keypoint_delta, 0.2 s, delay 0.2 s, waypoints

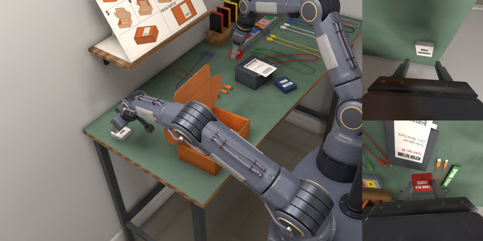R 151 915 1388, -22 97 11, -44 0 -90, 49. L -297 979 1072, -40 78 47, -66 11 -74, 68. Base. Camera 1054, -5 68 74, 100 8 0

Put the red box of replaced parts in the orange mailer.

R511497396475501483517501479 L500500502500500498500502498 B500500500
